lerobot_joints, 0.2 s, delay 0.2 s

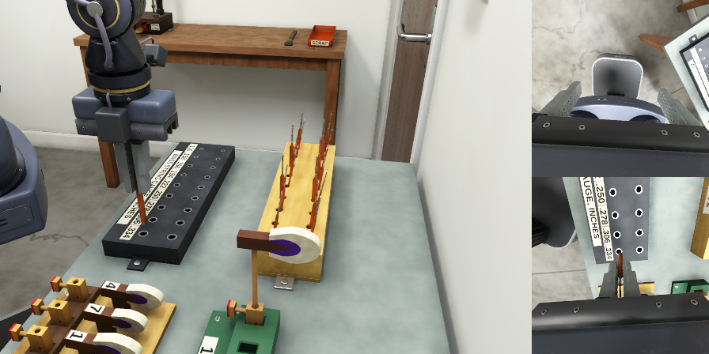R joints 37 -8 -10 122 -19 53 102, 220 -442 111, 0 0 -100, 65 -76 0, 7. L joints -42 24 2 83 -15 88 46, 377 -5 286, 0 0 -100, 0 -100 0, 110. Torso joints 468. Camera 23 -953 417, 54 68 -50, 78 -63 0
{"right_j1.pos": 37.1, "right_j2.pos": -8.2, "right_j3.pos": -10.2, "right_j4.pos": 121.8, "right_j5.pos": -18.8, "right_j6.pos": 52.5, "right_j7.pos": 101.5, "right_grip.pos": 6, "left_j1.pos": -42.3, "left_j2.pos": 23.9, "left_j3.pos": 1.6, "left_j4.pos": 82.6, "left_j5.pos": -14.9, "left_j6.pos": 88.0, "left_j7.pos": 46.2, "left_grip.pos": 100, "t1.pos": 468.0}

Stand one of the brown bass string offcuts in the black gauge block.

{"right_j1.pos": 37.5, "right_j2.pos": -7.1, "right_j3.pos": -10.7, "right_j4.pos": 123.4, "right_j5.pos": -19.1, "right_j6.pos": 49.8, "right_j7.pos": 101.5, "right_grip.pos": 6, "left_j1.pos": -42.3, "left_j2.pos": 23.8, "left_j3.pos": 1.6, "left_j4.pos": 82.6, "left_j5.pos": -15.0, "left_j6.pos": 87.9, "left_j7.pos": 46.2, "left_grip.pos": 100, "t1.pos": 468.0}
